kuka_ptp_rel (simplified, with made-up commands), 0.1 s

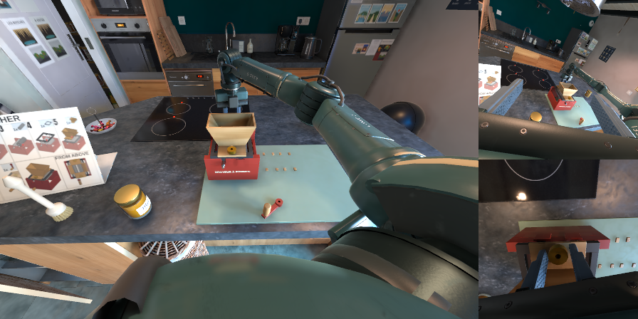R joints 87 29 -76 51 -100 98 36, 616 -280 160, 1 -1 -100, -27 -96 1, 35. L joints 20 62 47 105 -53 86 -8, 342 390 476, 58 -81 -7, -78 -58 22, 110. Torso joints 491. Base. Head -28 44. Camera 102 -39 493, 63 -34 -70, -47 -88 0

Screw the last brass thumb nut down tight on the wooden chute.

R: PTP_REL {A1 0.17, A2 -0.08, A3 -0.26, A4 -0.54, A5 0.62, A6 0.00, A7 -11.90}
